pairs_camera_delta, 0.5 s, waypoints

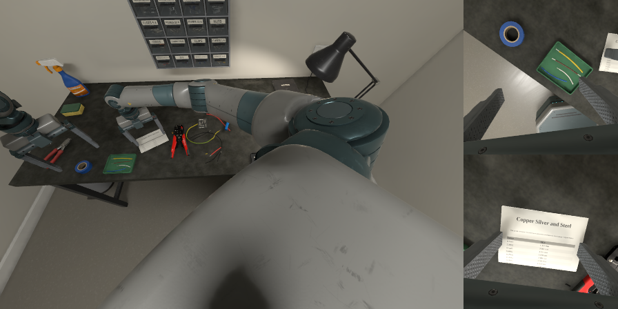R -427 -90 808, 0 49 87, 85 -47 26, 128. L -593 5 591, 0 49 87, 67 -65 36, 128. Camera 692, 0 -48 -87

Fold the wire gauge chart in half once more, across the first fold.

R: position x=+0 y=+9 z=+16 rotation rx=+0.1 ry=-0.2 rz=-0.3 | L: position x=+0 y=+0 z=+0 rotation rx=+0.0 ry=+0.0 rz=+0.0
